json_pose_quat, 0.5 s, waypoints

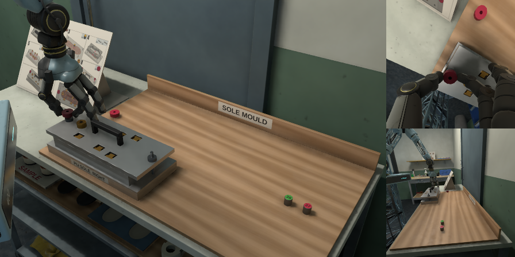R 285 447 124, 0 0 -100, 88 -48 0, 27, tips 0 -28 175, 30 94 176, 0 23 177, -30 95 176. Base. Camera 314 -640 729, 26 79 -55, 95 -32 0
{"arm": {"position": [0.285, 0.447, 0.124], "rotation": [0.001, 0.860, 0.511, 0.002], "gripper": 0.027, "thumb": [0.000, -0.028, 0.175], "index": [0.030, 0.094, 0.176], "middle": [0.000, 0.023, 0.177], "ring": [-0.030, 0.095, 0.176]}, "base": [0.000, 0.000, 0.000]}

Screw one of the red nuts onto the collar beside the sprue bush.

{"arm": {"rotation": [0.000, 0.770, 0.638, 0.002], "gripper": 0.034, "thumb": [0.000, -0.031, 0.175], "index": [0.030, 0.096, 0.175], "middle": [0.000, 0.027, 0.178], "ring": [-0.030, 0.097, 0.175]}}
